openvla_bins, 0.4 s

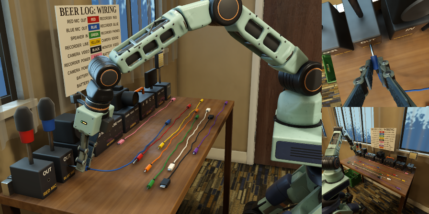R -217 158 908, -28 87 40, 37 -29 88, 14. Base. Camera 480, -3 -95 -30

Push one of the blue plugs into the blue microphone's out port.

120 127 131 128 128 128 0 128 128 128
